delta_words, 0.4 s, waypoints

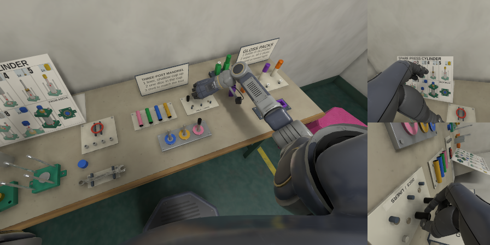R 70 601 522, -31 80 52, -86 0 -51, 3, tips 15 34 125, 16 60 126, 6 44 74, -10 40 66, -21 39 59. L -395 229 174, 13 86 50, 78 22 -59, 96, tips 15 12 123, 21 -106 124, 4 -106 125, -13 -107 122, -28 -104 102. Base. Head -14 59. Camera 636, 0 86 52, 100 0 0

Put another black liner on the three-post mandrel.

R up 25 near 5 tipaway 0 close 3t501510498i501491498m500500495r500500495l501500496 L up 1 tipaway 0 B500500500 E501500
